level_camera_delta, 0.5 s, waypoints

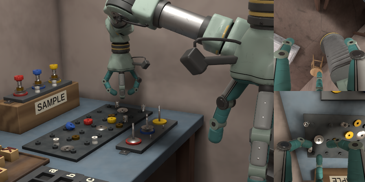R -57 402 1333, 0 100 -1, -85 0 -53, 42, tips 0 -29 132, 25 14 132, -25 14 132. L 148 209 448, 0 100 0, -59 0 81, 142, tips 0 82 147, 71 -41 147, -71 -41 147. Base. Camera 468, -1 28 96, 100 2 0

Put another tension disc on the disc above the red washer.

R504555501501494501499t500500500i500500500m500500500 L500500499500500500500 B500500500
